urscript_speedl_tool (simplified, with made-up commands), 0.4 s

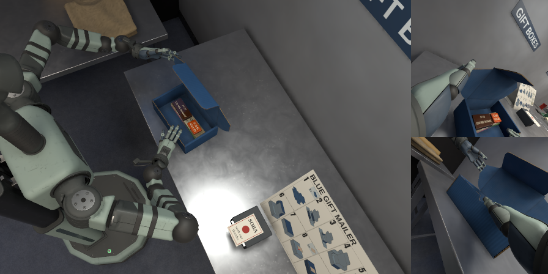R -112 1266 497, 5 88 47, 43 -45 79, 26, tips 47 87 63, 23 120 82, 4 130 84, -15 120 83. L -134 1099 770, 48 5 -88, -87 -5 -48, 25, tips 47 -87 62, 23 -120 81, 4 -129 86, -14 -120 84. Base. Camera 2097, 4 92 39, 100 -4 0

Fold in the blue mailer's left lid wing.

right: speedl(in_tool([0.002, 0.000, -0.001, 0.00, 0.00, 0.00]), a=5)
right: rq_move(222)
right: set_thumb([0.000, 0.000, 0.000])
right: set_index([-0.001, 0.002, -0.003])
right: set_middle([0.001, -0.006, 0.004])
right: set_ring([0.000, 0.000, 0.000])
left: speedl(in_tool([0.002, 0.141, 0.108, 0.00, 0.00, 0.00]), a=5)
left: rq_move(177)
left: set_thumb([0.000, 0.000, 0.000])
left: set_index([0.000, 0.000, 0.000])
left: set_middle([0.000, 0.000, 0.000])
left: set_ring([0.000, 0.000, 0.000])
set_base([0.000, 0.000, 0.000])
